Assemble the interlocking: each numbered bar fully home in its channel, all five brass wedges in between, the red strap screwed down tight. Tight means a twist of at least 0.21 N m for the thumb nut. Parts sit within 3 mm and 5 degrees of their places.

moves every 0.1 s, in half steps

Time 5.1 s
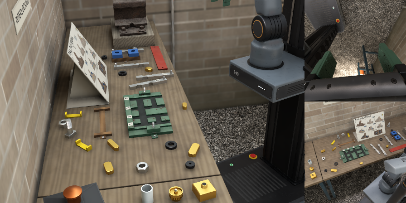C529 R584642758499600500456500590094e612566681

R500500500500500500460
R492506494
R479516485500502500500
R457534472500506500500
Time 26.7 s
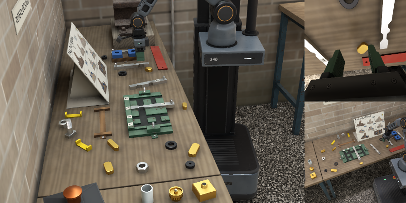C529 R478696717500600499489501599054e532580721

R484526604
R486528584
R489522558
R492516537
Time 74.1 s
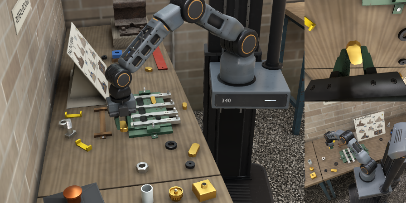C529 R466689548500600500597500526028e527594587

B433503449
B435503450
B438503451
B444503456
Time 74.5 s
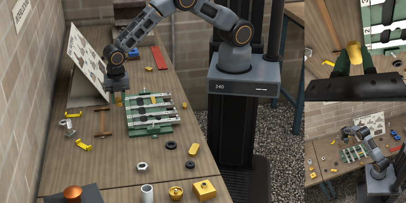C529 R459689594500600500599500512028e525594623

B452502463
B464501473
R501500496 B476501483
R503500494 B488501491
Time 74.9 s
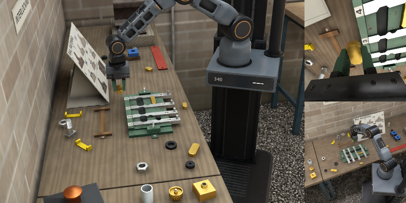C529 R459689621500600500600500503028e527594644

hold
hold
hold
hold
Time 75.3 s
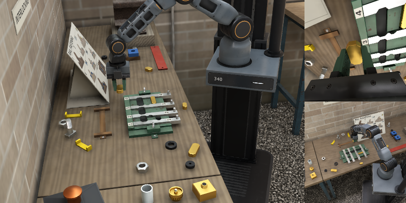C529 R459689621500600500600500502028e527594645

hold
hold
R514506491500498500500 B500500500
R530514482500496500500
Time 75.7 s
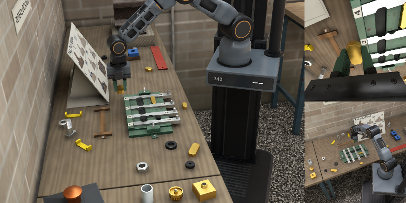C529 R460690621500600500600500503028e527594644

R554524468500492500500
R570532458500490500500
R573534455500490500500
R567532458500490500500
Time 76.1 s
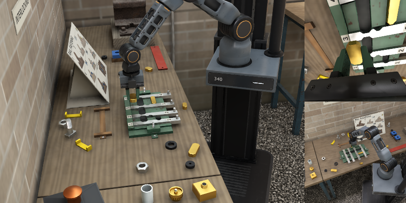C529 R473696613500600500600500509028e531591640

R548522471499492499500
R532514480
R514506491500498500500
hold
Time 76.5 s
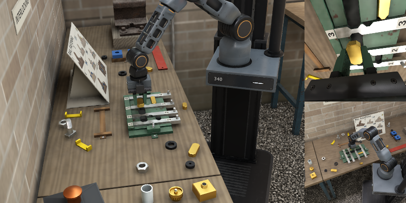C529 R480700609500600500599500513028e533590637

hold
hold
R503512500499502499500
R507526498
R508534500501502499500
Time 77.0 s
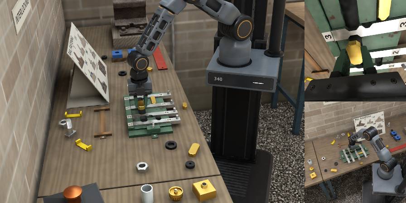C529 R481704609500600500599500512028e533591636

R506530500501502499500
R503526500
R500522500
R500522500
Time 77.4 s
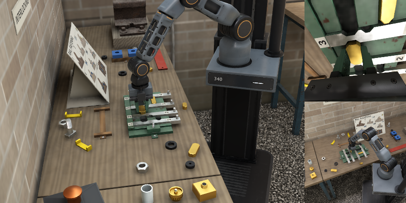C529 R482709609501600500599499511028e530595635

R500518500
R500510500
hold
hold
R500502500500500500510
